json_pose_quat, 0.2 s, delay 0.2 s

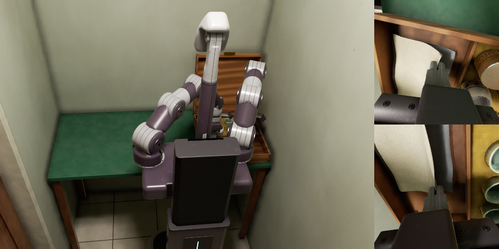R 366 -333 66, -17 -1 -99, 99 0 -17, 2. L 368 -162 67, -17 0 -99, 99 0 -17, 2. Base. Camera -944 212 1350, 74 -13 -66, -12 -99 6
{"right": {"position": [0.366, -0.333, 0.066], "rotation": [0.057, -0.704, -0.705, 0.064], "gripper": 0.002}, "left": {"position": [0.368, -0.162, 0.067], "rotation": [0.059, -0.704, -0.705, 0.062], "gripper": 0.002}, "base": [0.000, 0.000, 0.000]}

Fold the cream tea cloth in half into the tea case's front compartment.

{"right": {"position": [0.382, -0.332, 0.048], "rotation": [0.070, -0.703, -0.704, 0.074], "gripper": 0.000}, "left": {"position": [0.384, -0.161, 0.048], "rotation": [0.070, -0.703, -0.704, 0.076], "gripper": 0.000}}
